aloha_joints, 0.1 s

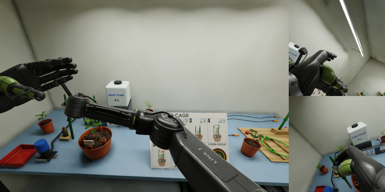R joints 89 -4 -77 63 25 -58 137, 683 170 1183, 51 75 -42, 83 -56 -1, 8, tips 16 36 125, 21 59 126, 4 58 125, -10 40 66, -22 39 59. L joints 53 16 2 116 92 -66 66, 400 77 1380, -33 -94 7, -90 29 -34, 96, tips 15 12 123, 21 -106 124, 4 -106 125, -13 -107 122, -28 -104 102. Torso joints 446. Base. Head -18 25. Camera 112 -27 1448, 86 -28 -43, -31 -95 0
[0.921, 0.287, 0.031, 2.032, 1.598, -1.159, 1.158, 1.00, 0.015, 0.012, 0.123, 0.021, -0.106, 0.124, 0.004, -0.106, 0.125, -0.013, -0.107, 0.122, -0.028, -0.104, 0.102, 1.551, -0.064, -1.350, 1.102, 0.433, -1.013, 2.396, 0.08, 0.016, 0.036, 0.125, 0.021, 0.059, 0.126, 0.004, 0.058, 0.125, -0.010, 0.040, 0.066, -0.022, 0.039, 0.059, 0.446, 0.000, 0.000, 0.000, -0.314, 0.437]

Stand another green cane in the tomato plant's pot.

[0.921, 0.287, 0.031, 2.032, 1.598, -1.159, 1.158, 1.00, 0.015, 0.012, 0.123, 0.021, -0.106, 0.124, 0.004, -0.106, 0.125, -0.013, -0.107, 0.122, -0.028, -0.104, 0.102, 1.551, -0.064, -1.350, 1.103, 0.433, -1.013, 2.396, 0.00, 0.015, 0.039, 0.124, 0.021, 0.058, 0.126, 0.004, 0.056, 0.124, -0.010, 0.040, 0.066, -0.021, 0.039, 0.059, 0.446, 0.000, 0.000, 0.000, -0.314, 0.437]
